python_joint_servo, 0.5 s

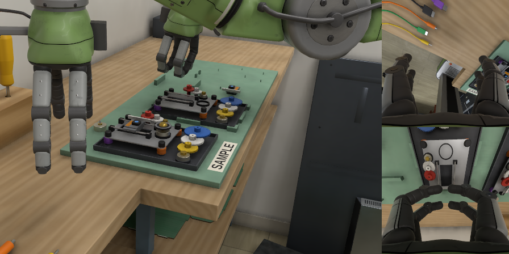R joints -21 1 32 90 113 154 40, 493 -51 89, 15 1 -99, -8 100 0, 9, tips 18 -12 130, 18 12 131, -18 13 131, -18 -13 131. L joints 30 -18 85 48 114 155 -155, 434 404 142, 0 0 -100, 51 -86 0, 126, tips 18 74 147, 18 -74 147, -18 -74 147, -18 74 147. Torso joints 744. Base. Camera 120 814 374, 32 -86 -40, -92 -38 6
right.servo_j([-0.363, 0.017, 0.562, 1.573, 1.965, 2.684, 0.698])
right.gripper.move(0.009)
right.move_thumb(0.018, -0.012, 0.130)
right.move_index(0.018, 0.012, 0.131)
right.move_middle(-0.018, 0.013, 0.131)
right.move_ring(-0.018, -0.013, 0.131)
left.servo_j([0.530, -0.315, 1.484, 0.842, 1.998, 2.697, -2.709])
left.gripper.move(0.126)
left.move_thumb(0.018, 0.074, 0.147)
left.move_index(0.018, -0.074, 0.147)
left.move_middle(-0.018, -0.074, 0.147)
left.move_ring(-0.018, 0.074, 0.147)
torso.move(0.744)
base.move(0.000, 0.000, 0.000)

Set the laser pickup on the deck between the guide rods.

right.servo_j([-0.345, -0.015, 0.590, 1.578, 1.946, 2.706, 0.662])
right.move_thumb(0.018, -0.013, 0.130)
right.move_middle(-0.018, 0.012, 0.131)
right.move_ring(-0.018, -0.012, 0.131)
left.servo_j([0.529, -0.316, 1.484, 0.843, 1.998, 2.697, -2.708])
